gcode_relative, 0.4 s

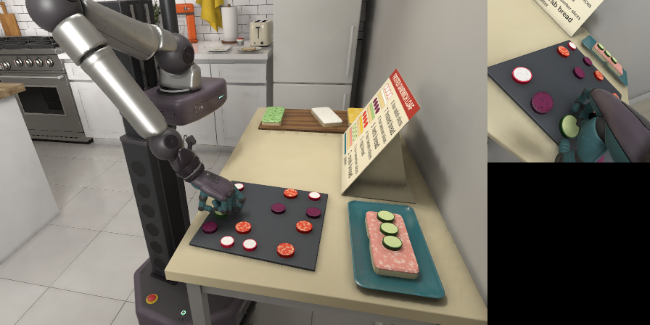R 315 -221 7, 0 0 -100, 94 34 0, 31, tips 16 15 107, 16 79 108, 6 43 74, -9 40 66, -21 39 59. Base. Camera 683 -800 522, -40 78 -47, 90 44 -4

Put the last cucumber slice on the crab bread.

G91 G1 X0.3 Y0.9 Z-0.2 A0.0 B0.0 C0.0 S26.3
M100 (thumb) 0.1 3.4 -0.9
M100 (index) 0.5 -4.9 0.6
